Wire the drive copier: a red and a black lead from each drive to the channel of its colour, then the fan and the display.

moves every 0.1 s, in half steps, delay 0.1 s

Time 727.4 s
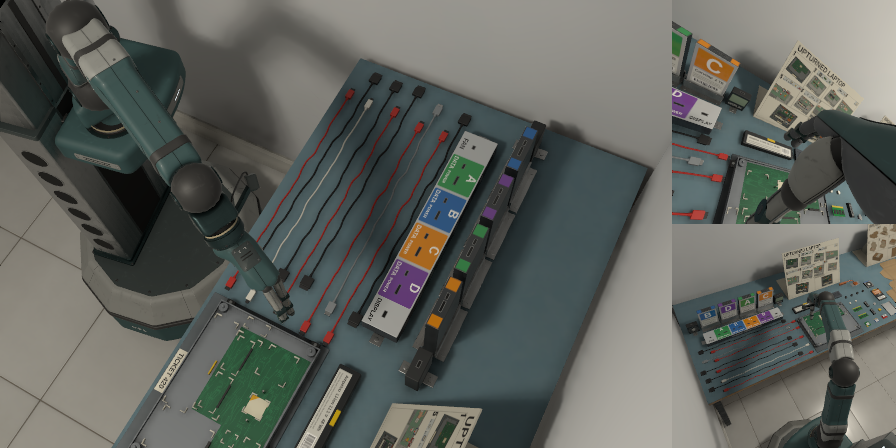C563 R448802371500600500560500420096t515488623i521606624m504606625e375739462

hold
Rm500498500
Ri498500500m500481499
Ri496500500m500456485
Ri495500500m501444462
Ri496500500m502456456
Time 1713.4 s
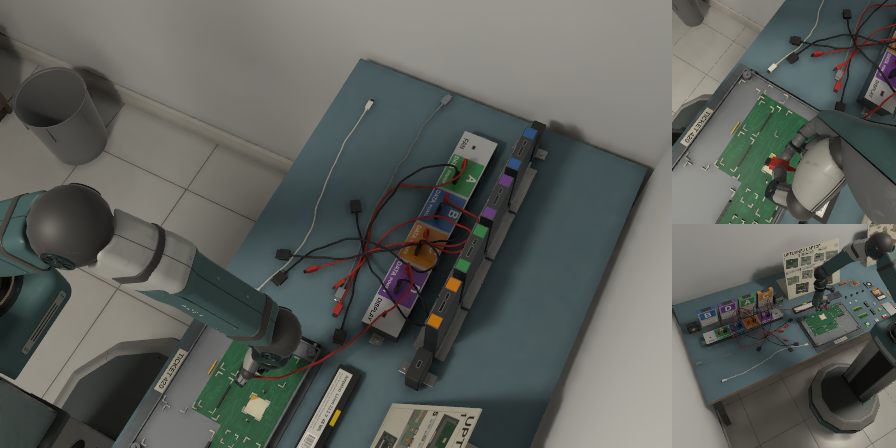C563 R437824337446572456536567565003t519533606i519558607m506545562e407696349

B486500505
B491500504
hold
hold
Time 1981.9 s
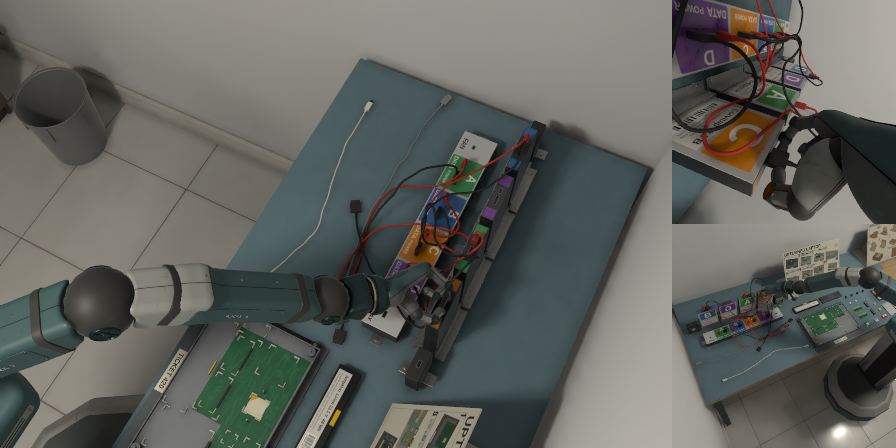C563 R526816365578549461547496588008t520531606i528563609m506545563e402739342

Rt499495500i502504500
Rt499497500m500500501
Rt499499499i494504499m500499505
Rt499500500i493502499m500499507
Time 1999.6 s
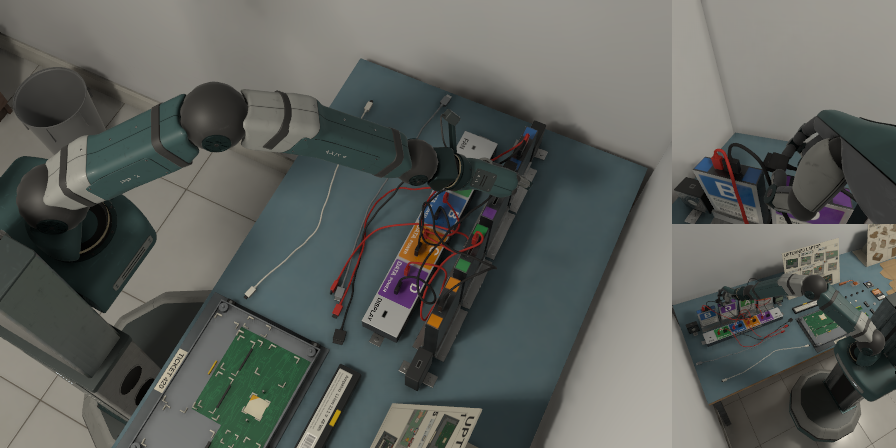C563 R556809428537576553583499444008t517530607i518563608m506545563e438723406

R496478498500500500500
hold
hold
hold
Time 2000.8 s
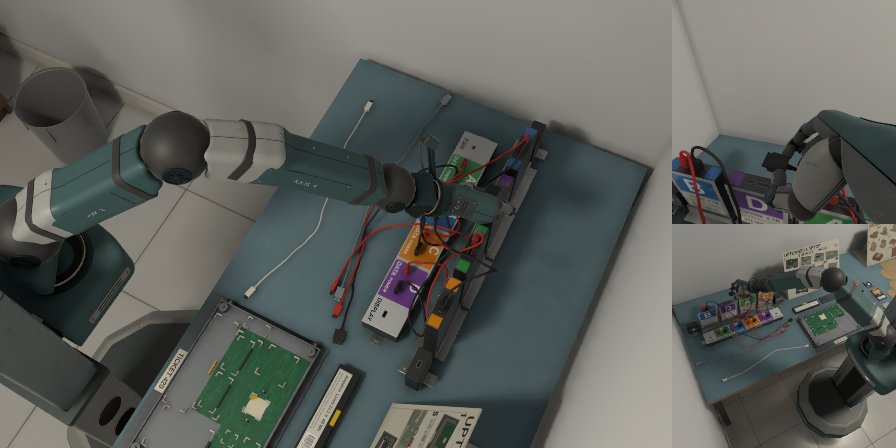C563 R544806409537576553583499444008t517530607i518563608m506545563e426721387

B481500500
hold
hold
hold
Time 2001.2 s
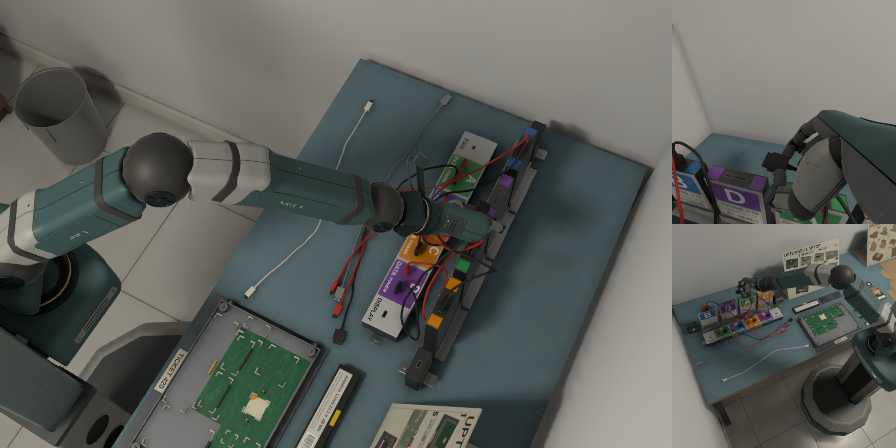C563 R542806405537576553583499444008t517530607i518563608m506545563e423721383

hold
hold
hold
R502502506489490499500
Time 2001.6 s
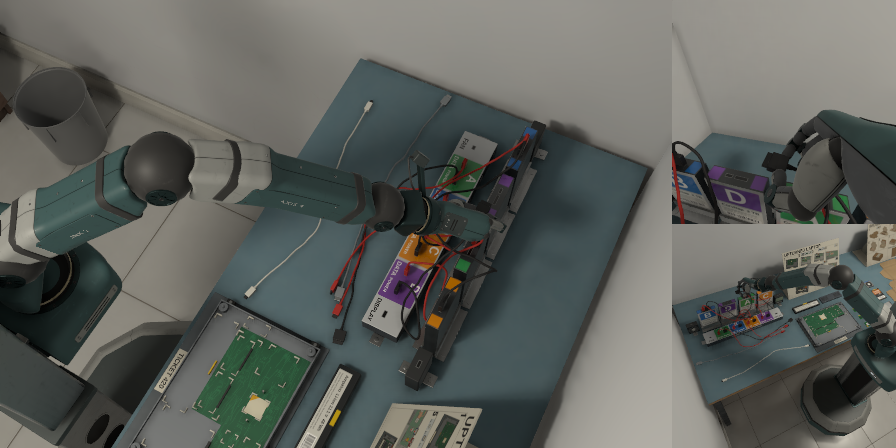C563 R542806405537576553583499444008t517530607i518563608m506545563e423721383

R502504512476480496500
R501506514472476494500
R503506513472478494500
R503504510472478494500
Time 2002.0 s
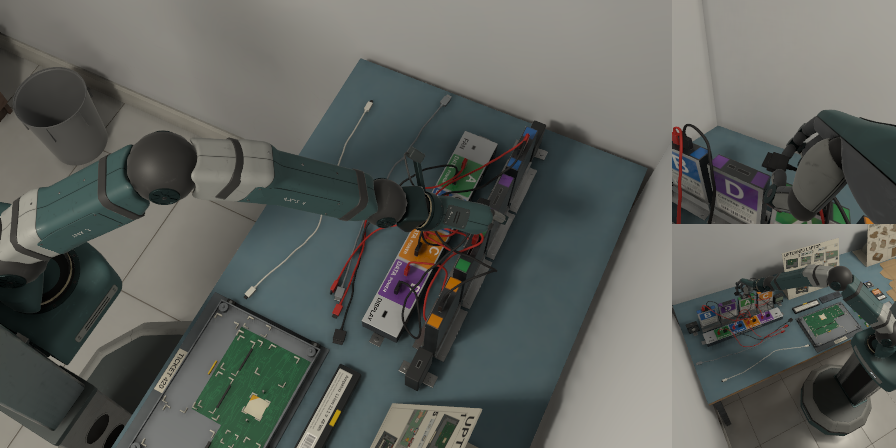C563 R542808407532584544590487459008t517530607i518563608m506545563e424722384

R502504512471476496500
R502506512471476496500
R502506512472478494500
R503504510472478494500
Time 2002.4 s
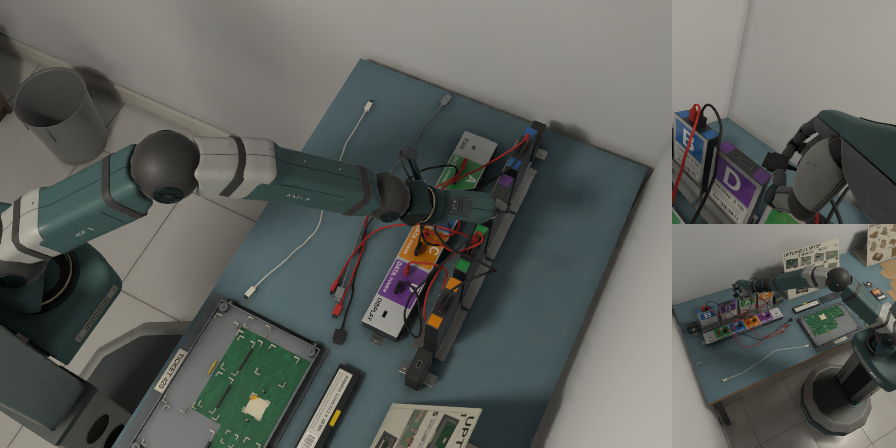C563 R543809409529591530595476479008t517530607i518563608m506545563e425724385

R504502512472478494500
R504504512472478494500
R503504510472478494500
R503504507472478494500
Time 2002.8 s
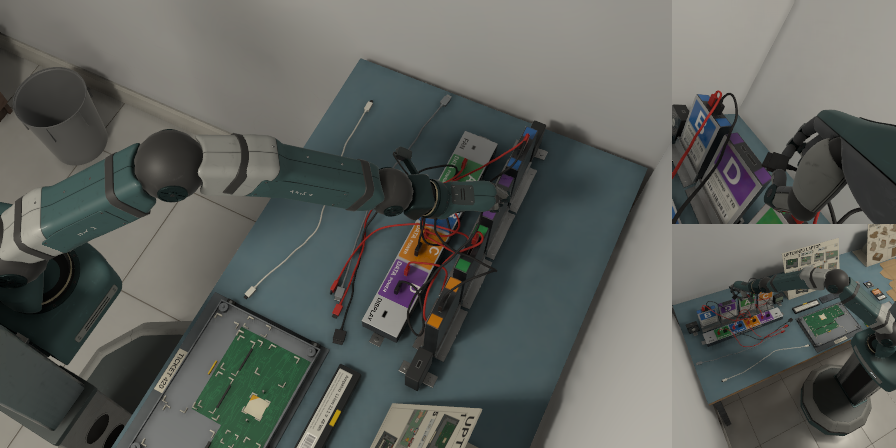C563 R544810411529594516595470500008t517530607i518563608m506545563e425725387

R505502509472478494500
R505502509472478494500
R505502509471478493500
R505502509471478493500
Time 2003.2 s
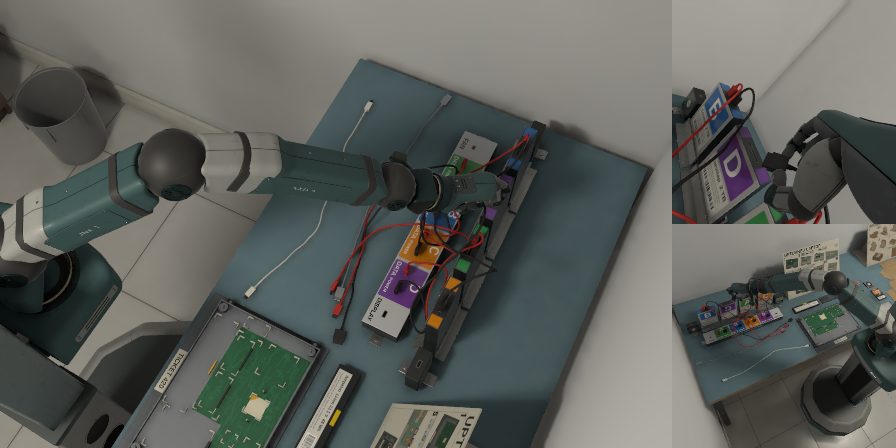C563 R545811412532595501592468523008t517530607i518563608m506545563e426727388

R505502509472478494500
R505502509472478494500
R506500508471478493500
R506498508471478493500
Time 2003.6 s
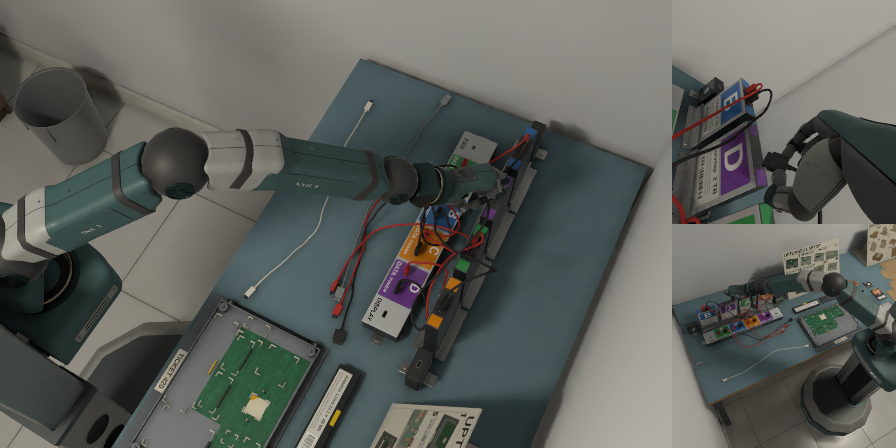C563 R546811413538591486585471544008t517530607i518563608m506545563e427728389

R506498508471478493500
R506500508471478493500
R506498508471478493500
R506498508472478494500
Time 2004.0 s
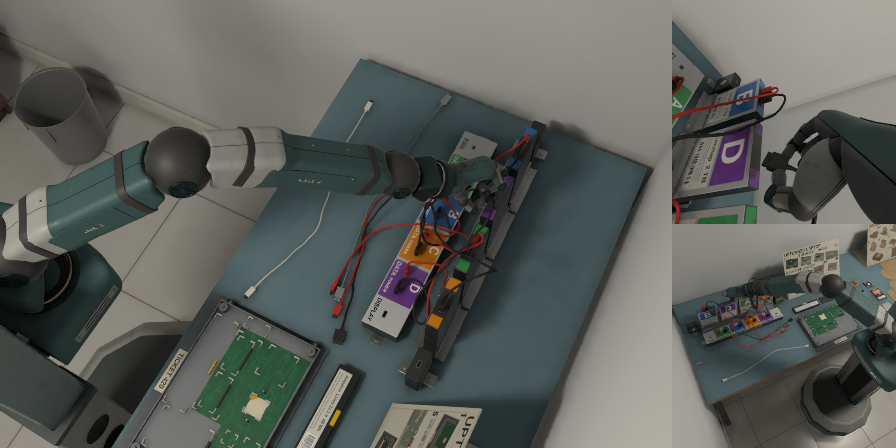C563 R548810414546585474575479563008t517530607i518563608m506545563e427730391

R508498509474480493500
R508498509472478491500
R508496509471478493500
R508496509471478493500
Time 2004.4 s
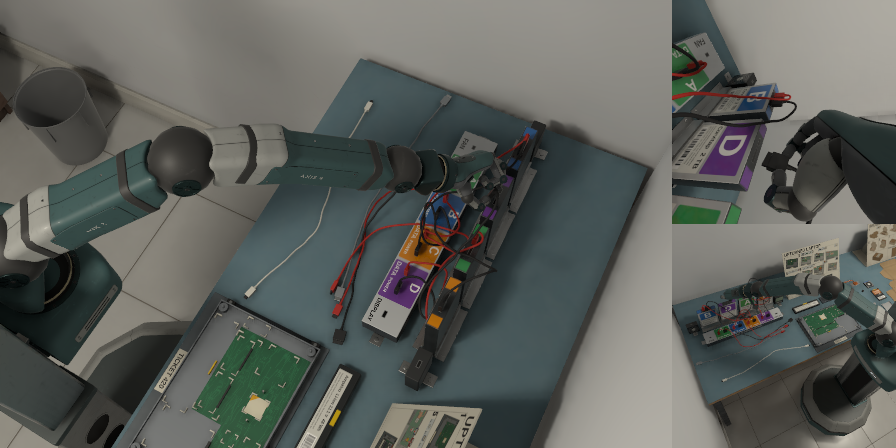C563 R550810415555576465563490577008t517530607i518563608m506545563e428731392

R508496509472478491500
R508496509472480491500
R508496509472480491500
R509502511470478491500
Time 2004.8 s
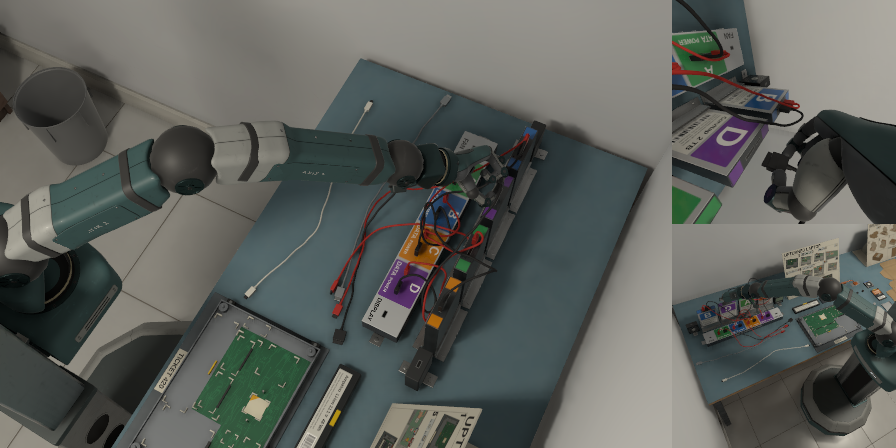C563 R552808417565564460550503587008t518530607i518563608m506545563e428733394

R509508511472480491500
R505524506482488494500
R501536502
R500528500
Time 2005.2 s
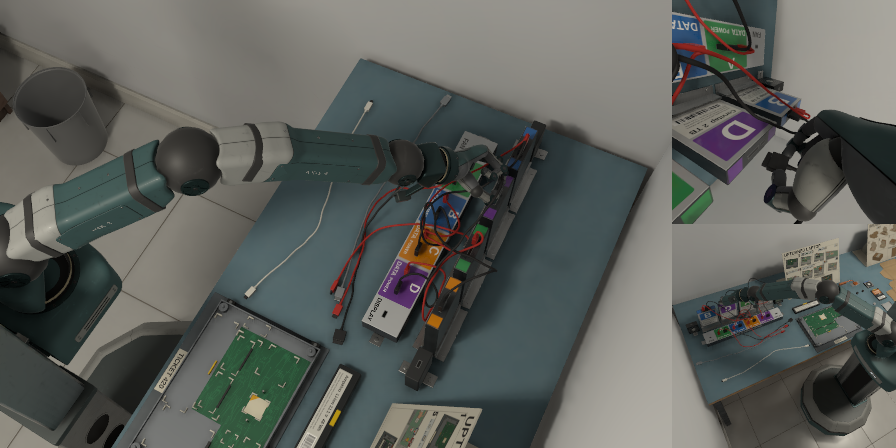C563 R553813418572555458542514590008t518530607i518563608m506545563e429737395

R500510500500500500500
hold
hold
hold
hold
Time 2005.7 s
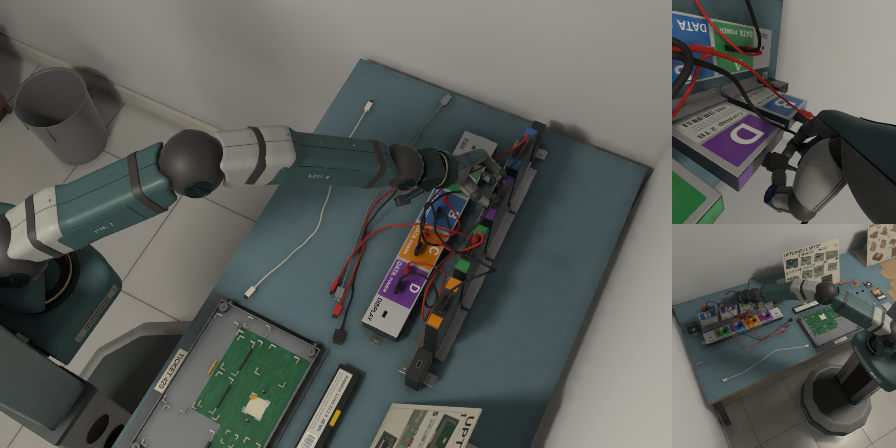C563 R553814418572555458542514590008t518530607i518563608m506545563e430738395

hold
R500500500500500497500
R500500500503500495500
R499500498503502495500
R499500498503502495500
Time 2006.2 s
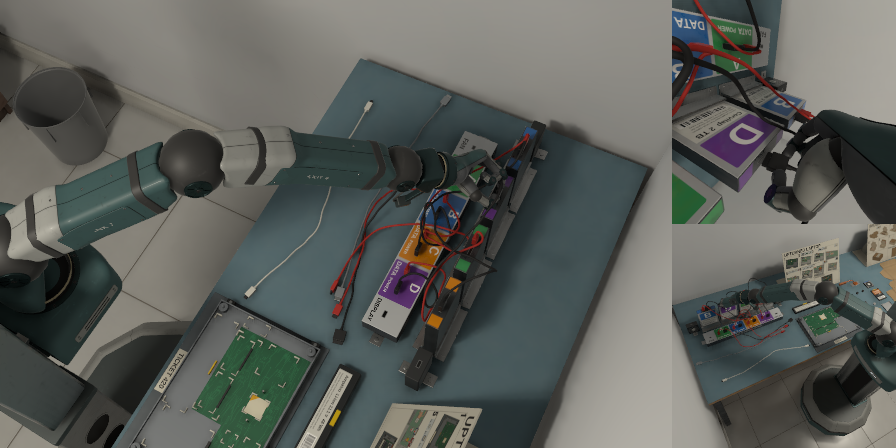C563 R553814418573554459542511590008t518530607i518563608m506545563e429737395

hold
hold
hold
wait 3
R500502500
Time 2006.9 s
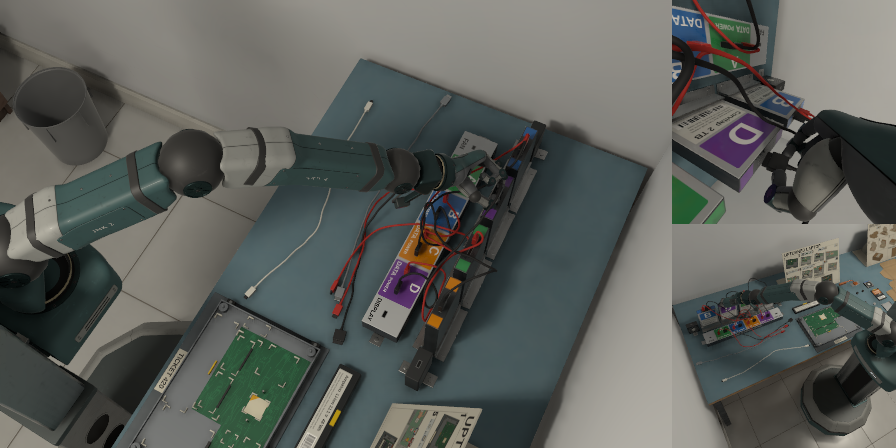C563 R553814418574553459543510590008t518530607i518563608m506545563e429737395

R500504500
R500504500
R500504497
hold
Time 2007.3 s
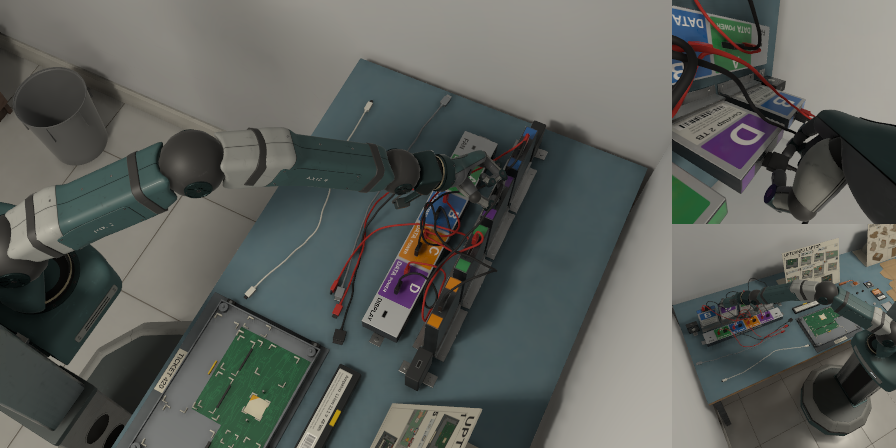C563 R553815418574553459543510590008t517530607i518563608m506545563e430738395

R499502496
R498502494
R498502494
hold
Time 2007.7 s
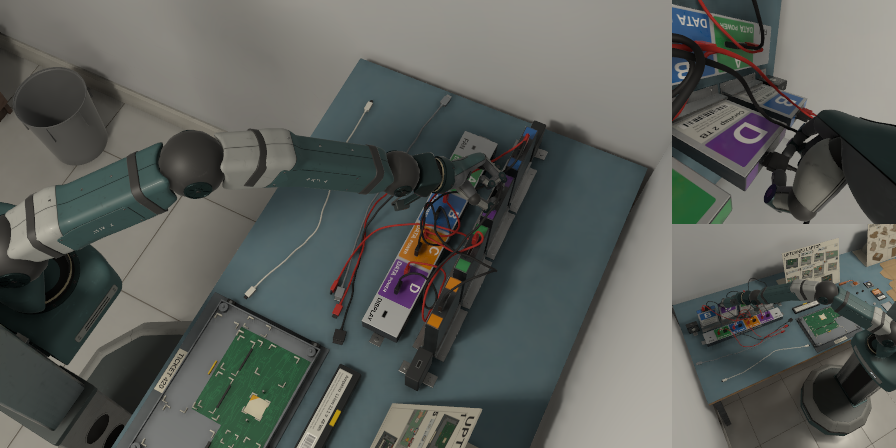C563 R553815417574553459543510590008t518530607i518563608m506545563e429737394

R502500499
R503500500
R503500503
R504500505
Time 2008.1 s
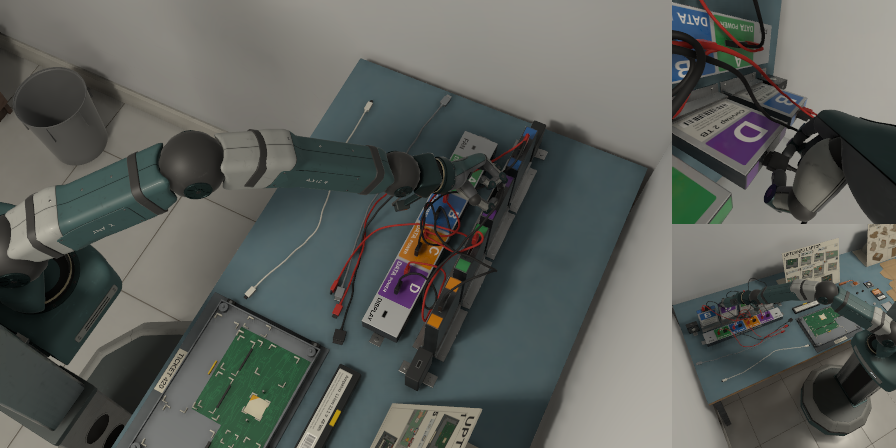C563 R554815417574553458543510590008t517530607i518563608m506545563e430738394

R504500505
R502500506
R501498507
hold
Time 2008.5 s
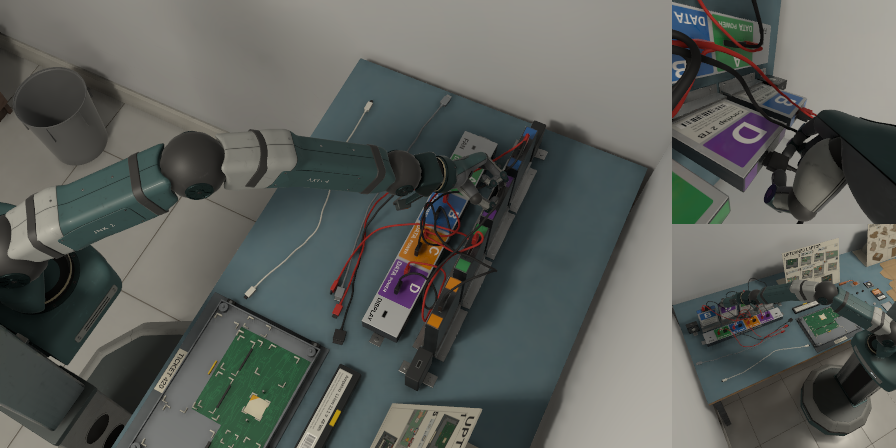C563 R554815418574553459543510590008t517530607i518563608m506545563e430738395

R501500504
hold
hold
R500504503505502496500t502510495i502489494
